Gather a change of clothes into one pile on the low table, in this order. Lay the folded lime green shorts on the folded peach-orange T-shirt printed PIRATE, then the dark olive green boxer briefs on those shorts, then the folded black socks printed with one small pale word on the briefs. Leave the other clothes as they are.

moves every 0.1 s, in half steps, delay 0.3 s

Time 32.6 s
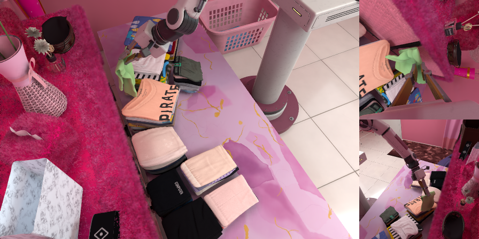C558 R439657413424564512436423510012

R481546495500494496500
R501554494499496494500
R530546496499498491500
R557538493498498489500
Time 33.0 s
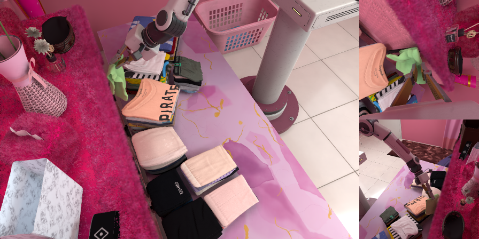C558 R434662412425565508435424507012

R584526491498500485500
R600524490498500482500
R608540492499502479500
R611562493500500477500
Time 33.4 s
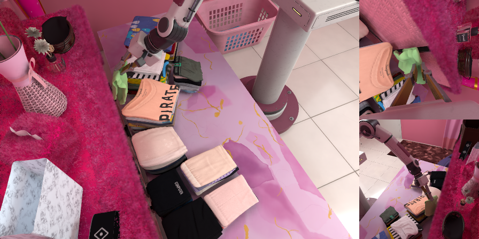C558 R440668411427568507432427507012

R608586492500500477500
R602598491499500479500
R596608492498502485500
R590614494
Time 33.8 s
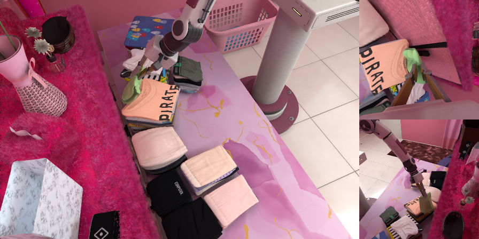C558 R456675409435576506425435507011

R581614495
R576612493
R565600495499500498500
R557590493
